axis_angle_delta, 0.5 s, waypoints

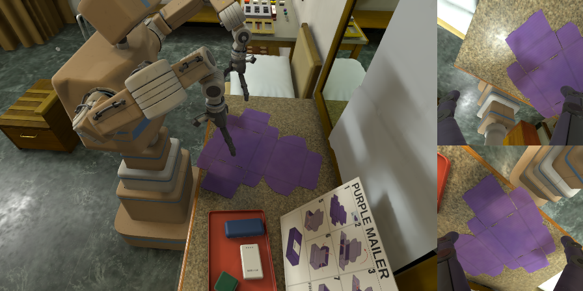R 358 -140 158, 6 9 -99, -58 81 4, 126, tips 0 -93 134, 0 93 134. L 398 160 148, -7 -8 -99, 58 -81 3, 126, tips 0 92 135, 0 -92 135. Base. Camera 411 -737 785, -6 66 -75, 100 9 0

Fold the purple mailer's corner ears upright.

right position: 1.6 -6.3 -4.3; rotation: 0.11 -0.16 0.98 31.8; thumb: 0.0 0.3 0.3; index: 0.0 -0.4 0.3
left position: 9.1 -1.8 -3.5; rotation: -0.10 0.13 0.99 31.8; thumb: 0.0 -0.2 0.1; index: 0.0 0.3 0.2
base: 0.0 0.0 0.0
